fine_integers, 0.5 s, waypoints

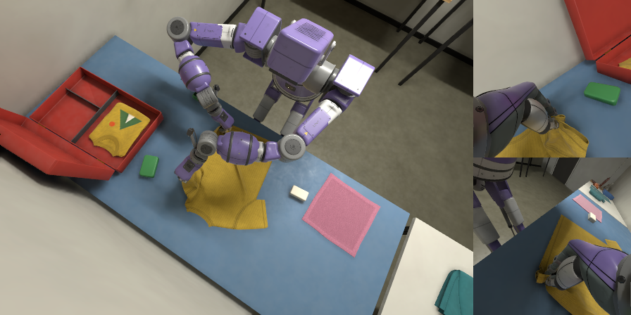R 315 -183 823, -1 -17 -99, -6 98 -17, 0, tips 15 41 125, 23 53 126, 4 53 125, -13 47 122. L 625 -176 914, 0 -14 -99, -99 14 -2, 0, tips 15 -40 124, 22 -51 126, 3 -48 126, -13 -47 122. Base. Camera 777 87 1899, -31 -11 -94, -53 84 8
31529,-18266,82294,906,-31177,2678,0,1489,4117,12474,2294,5294,12631,390,5262,12491,-1288,4696,12189,62511,-17575,91432,20008,-22969,1664,0,1504,-4015,12442,2223,-5120,12590,299,-4770,12554,-1277,-4714,12192,0,0,0

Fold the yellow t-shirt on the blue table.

31605,-18528,82038,1005,-31308,2216,0,1639,5515,11825,2044,4442,12281,390,5161,12340,-1287,5195,12189,62536,-17553,91447,20008,-22973,1661,43,2018,-7864,10233,1791,-2643,11286,562,-3581,11848,-1276,-4749,12152,-7,-9,0
